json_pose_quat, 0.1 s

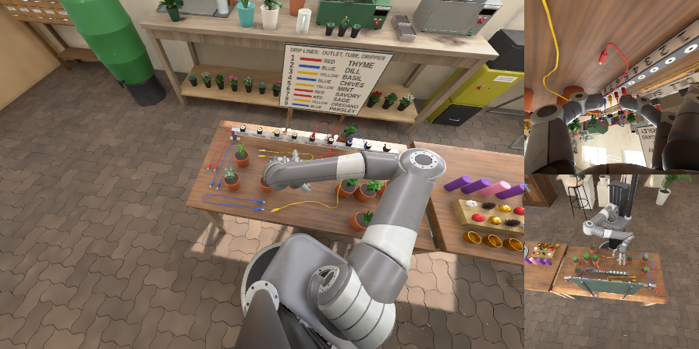R 435 268 119, 63 -19 -76, 48 86 18, 23, tips 0 -25 158, 30 125 157, 0 22 160, -30 122 160. Base. Head 35 61. Camera -7 195 857, 40 28 -87, 57 -82 0
{"arm": {"position": [0.435, 0.268, 0.119], "rotation": [0.349, 0.265, 0.899, 0.000], "gripper": 0.023, "thumb": [0.000, -0.025, 0.158], "index": [0.030, 0.125, 0.157], "middle": [0.000, 0.022, 0.160], "ring": [-0.030, 0.122, 0.160]}, "base": [0.000, 0.000, 0.000], "head": [0.612, 1.061]}

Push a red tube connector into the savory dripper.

{"arm": {"position": [0.440, 0.265, 0.092], "rotation": [0.365, 0.237, 0.900, 0.009], "index": [0.030, 0.124, 0.157], "ring": [-0.030, 0.125, 0.156]}}
